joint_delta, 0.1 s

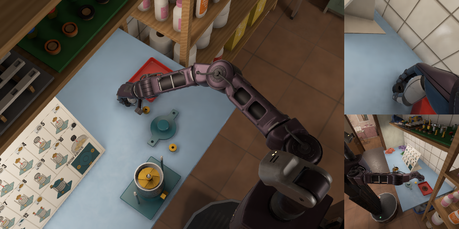R joints 84 24 -122 60 72 -26 47, 655 -137 12, 0 0 -100, 98 19 0, 20, tips 12 22 104, 20 53 106, 6 54 105, -8 34 51, -17 33 47. Torso joints 680. Base. Camera 160 277 1305, 24 -33 -91, -81 -59 1

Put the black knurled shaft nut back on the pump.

R499499500499501500499485t501510498i499494498m500496498r500500498l500500498 B500500500
